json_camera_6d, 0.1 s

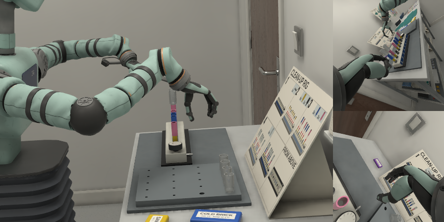R 99 13 1591, 14 95 28, 94 -21 26, 43, tips 13 12 104, 20 67 105, 6 68 105. L -89 -78 1993, 23 97 5, -60 10 79, 0, tips 28 -65 80, 24 -92 102, 5 -34 53. Base. Camera 576, -7 -96 -26
{"right": {"position": [0.099, 0.013, 1.591], "rotation": [-0.309, -0.224, 0.924, 0.941, -0.211, 0.263], "gripper": 0.043, "thumb": [0.013, 0.012, 0.104], "index": [0.020, 0.067, 0.105], "middle": [0.006, 0.068, 0.105]}, "left": {"position": [-0.089, -0.078, 1.993], "rotation": [-0.765, 0.216, -0.607, -0.601, 0.101, 0.793], "gripper": 0.000, "thumb": [0.028, -0.065, 0.080], "index": [0.024, -0.092, 0.102], "middle": [0.005, -0.034, 0.053]}, "base": [0.000, 0.000, 0.000]}

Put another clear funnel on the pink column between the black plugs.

{"right": {"position": [0.116, 0.033, 1.548], "rotation": [-0.307, -0.222, 0.925, 0.942, -0.210, 0.262], "gripper": 0.044, "thumb": [0.013, 0.011, 0.105], "index": [0.020, 0.067, 0.105], "middle": [0.006, 0.068, 0.105]}, "left": {"position": [-0.090, -0.078, 1.994], "rotation": [-0.765, 0.217, -0.607, -0.601, 0.100, 0.793], "gripper": 0.000, "thumb": [0.028, -0.066, 0.079], "index": [0.024, -0.092, 0.102], "middle": [0.005, -0.034, 0.053]}, "base": [0.000, 0.000, 0.000]}
